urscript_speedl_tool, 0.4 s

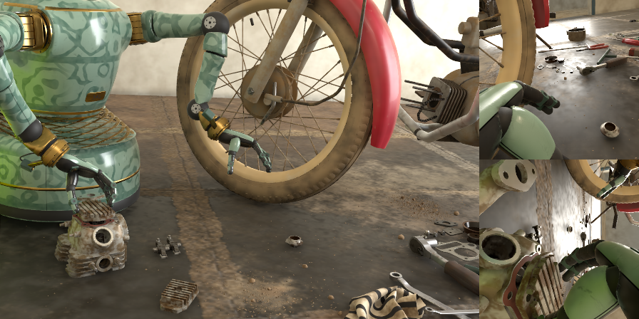R -276 453 1167, 34 82 -46, 84 -5 54, 59, tips 13 4 105, 18 78 105, 3 75 105. L 53 422 1397, 25 78 -58, -94 6 -32, 81, tips 13 10 103, 18 -87 105, 3 -90 105. Camera 576, 2 28 96, 100 -7 0

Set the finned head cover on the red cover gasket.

speedl(in_tool([0.016, -0.003, 0.021, 0.00, 0.00, 0.00]), a=5) # right
rq_move(114) # right
set_thumb([0.000, 0.000, 0.000]) # right
set_index([0.000, 0.000, 0.000]) # right
set_middle([0.000, 0.000, 0.000]) # right
speedl(in_tool([0.000, 0.000, 0.000, 0.00, 0.00, 0.00]), a=5) # left
rq_move(0) # left
set_thumb([0.000, 0.000, 0.000]) # left
set_index([0.000, 0.000, 0.000]) # left
set_middle([0.000, 0.000, 0.000]) # left
